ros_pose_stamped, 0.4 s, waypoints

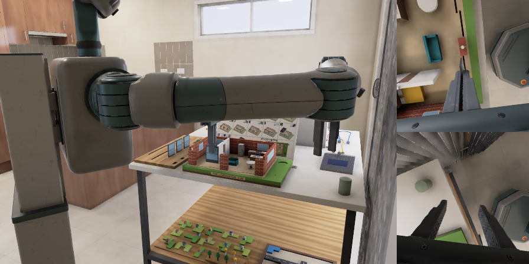R 704 -280 178, 0 0 -100, -100 -7 0, 66. L 545 154 90, 0 0 -100, -83 -56 0, 3. Base. Camera -97 -874 478, 47 85 -25, 87 -49 -2
right_pose: {position: {x: 0.7043, y: -0.2803, z: 0.1781}, orientation: {x: 0.730, y: -0.684, z: 0.000, w: 0.002}}
right_gripper: {position: 0.0658}
left_pose: {position: {x: 0.5448, y: 0.1537, z: 0.0903}, orientation: {x: -0.882, y: 0.471, z: 0.001, w: 0.000}}
left_gripper: {position: 0.0029}
base: {forward: 0.0000, left: 0.0000, turn_left: 0.000}

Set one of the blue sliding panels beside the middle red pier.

right_pose: {position: {x: 0.7044, y: -0.2807, z: 0.1779}, orientation: {x: 0.730, y: -0.683, z: 0.000, w: 0.003}}
left_pose: {position: {x: 0.5424, y: 0.1477, z: 0.0791}, orientation: {x: -0.881, y: 0.470, z: -0.051, w: -0.027}}
left_gripper: {position: 0.0001}
